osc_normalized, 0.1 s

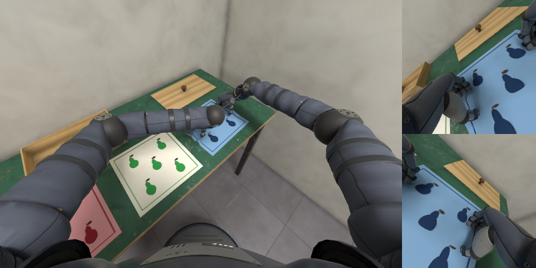R 701 -118 15, 0 0 -100, 70 71 0, 47, tips 11 13 124, 20 74 125, 4 77 125, -12 75 122, -28 79 110. L 557 21 15, 1 0 -100, -70 -72 0, 45, tips 17 -16 125, 22 -77 126, 4 -76 125, -12 -75 122, -27 -78 109. Base. Head 0 52. Camera 124 -1 557, 62 0 -79, 0 -100 0

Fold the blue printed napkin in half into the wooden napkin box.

[-0.007, 0.007, 0.001, 0.000, 0.000, 0.000, 0.41, 0.001, 0.011, -0.004, 0.002, -0.013, -0.001, -0.001, -0.011, -0.001, 0.000, -0.009, 0.000, 0.000, -0.009, 0.000, -0.009, 0.009, 0.000, -0.009, -0.001, -0.001, 0.24, 0.000, -0.006, 0.000, 0.001, 0.007, 0.000, 0.002, 0.010, 0.000, 0.000, 0.009, 0.000, 0.000, 0.007, 0.000, 0.000, 0.000, 0.000, 0.000, 0.000]
